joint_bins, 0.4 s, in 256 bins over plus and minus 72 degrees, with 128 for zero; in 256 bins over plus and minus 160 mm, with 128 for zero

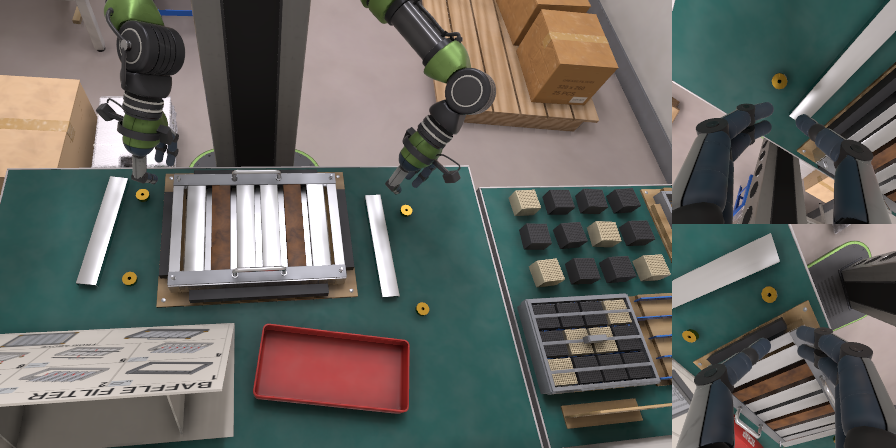R joints -28 -33 110 -37 -55 -113, 279 -178 104, 0 0 -100, -92 39 0, 28, tips 0 -23 145, 12 22 147, -12 22 147. L joints 35 -21 101 39 -84 83, 311 300 95, -1 2 -100, 55 -83 -2, 25, tips 0 22 145, 12 -20 146, -12 -21 146. Torso joints 840. Base. Camera 787 3 877, -44 16 -88, 9 99 14

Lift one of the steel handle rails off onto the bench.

92 141 121 126 115 137 34 128 134 126 128 121 126 128 122 127 114 129 128 113 98 85 35 128 130 130 128 125 130 128 126 129 128 128 128 128
